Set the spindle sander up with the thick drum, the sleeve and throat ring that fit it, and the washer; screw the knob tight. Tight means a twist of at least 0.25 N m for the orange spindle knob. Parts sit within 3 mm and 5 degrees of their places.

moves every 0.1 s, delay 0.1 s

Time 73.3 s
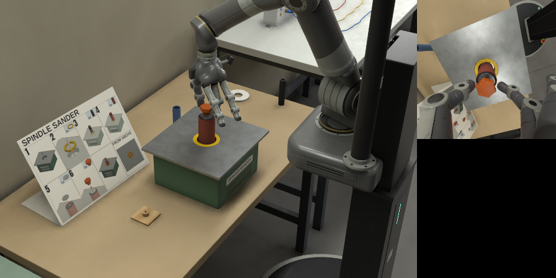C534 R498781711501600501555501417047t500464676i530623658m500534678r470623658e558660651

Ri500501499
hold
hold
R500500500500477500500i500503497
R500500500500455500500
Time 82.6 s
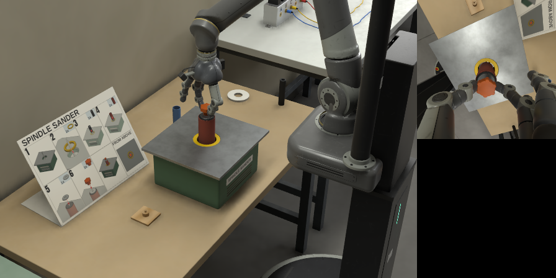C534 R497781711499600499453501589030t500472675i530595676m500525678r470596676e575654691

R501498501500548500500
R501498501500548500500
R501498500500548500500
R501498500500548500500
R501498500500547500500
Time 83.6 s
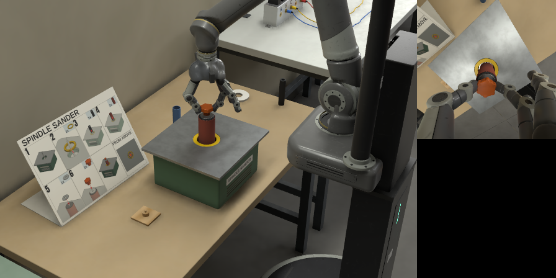C534 R498781711500600501600500509030t500472675i530595676m500526678r470596676e573653686

R499498500500524500500
R499498500500511500500
R499498500500506500500
R499498500500505500500
R499498500500505500500
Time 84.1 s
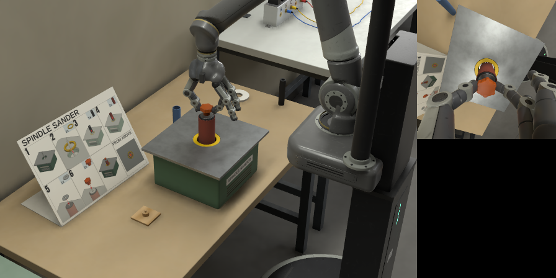C534 R498781711500600501596500473030t500472675i530595676m500526678r470596676e573653686

R499498500500505501500
R499498500500506501500
R499498500500506500500
R499498500500505500500
R499498500501505500500
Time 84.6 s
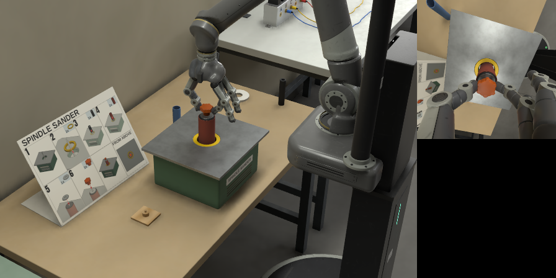C534 R498781711500600501593500463030t500472675i530595676m500526678r470596676e573653686

R499498500501506501500e499499493
R499499500500506501500e497499489
R499499500500505500500e496500487
R499498500500505500500e496501486
R499499500500505500500e496500486
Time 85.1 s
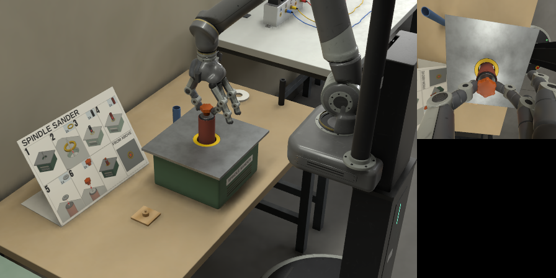C534 R498781711501600501587500452030t500472675i530595676m500526678r470596676e571653680

R499499500500505500500e495500487
R499498500500506500500t500521492m500466486r500499500e495501486
R499499500500507500500t500510497m500484495e495501484
R499499500500508501500t500499500m500499500r500501500e493502481
R499499500500508500500t500498500m500501500r500501500e492503480
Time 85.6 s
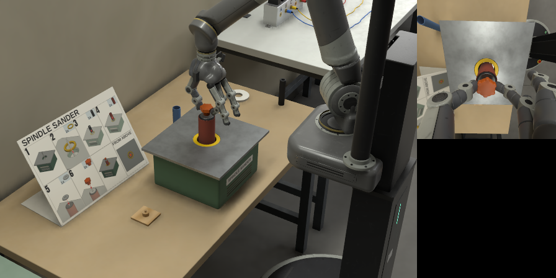C534 R498781711501600501580500441032t500472675i530595676m500527678r470595676e567654672

R500499500501508500500t500497500m500502500e492504480
R500500500501509500500t500496500m500503499e492504480
R500500499500509500500t500495500i500511494m500506499r500510494e491505481
R500501500500509500500i500517491r500516491e490506481
R500501500500509500500t500497500i500517490m500503500r500516490e490507481
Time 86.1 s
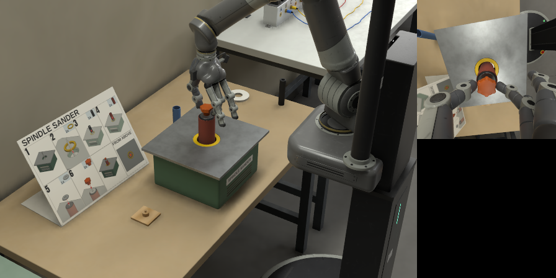C534 R497781711500600501569500428043t500466675i530600673m500533678r470601673e562656661

R501500500500509500500i500515490r500516489e490507481
R501500500500509500500i500513490r500512490e490508482
R500500500500509500500i500510492r500509492e490509482
R500500501500507500500i500507495r500504496e491508484
R500500501500504500500
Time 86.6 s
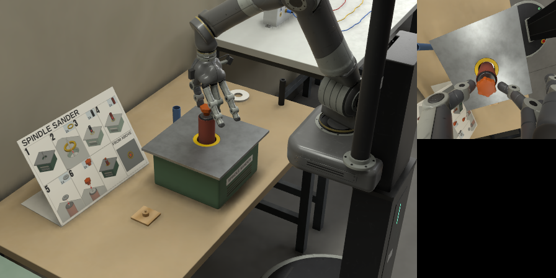C534 R497781711500600501556500417047t500464675i530621660m500534678r470619662e558660653

Rr500505496
Rr500505496
Rr500505496
R500500500500493500500
R500500500500473500500
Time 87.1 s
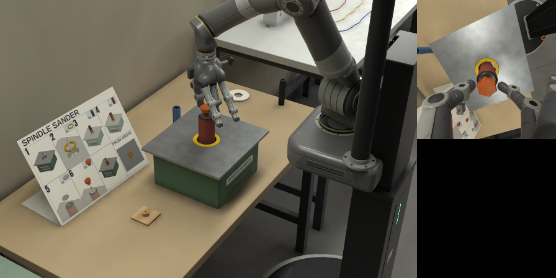C534 R497781711500600501555500416047t500464675i530625657m500534678r470624658e557661651

R501500500500455500500
R501499500500448500500r500502498
R500499500500447500500
R499499500501448500500
R500500500500449500500
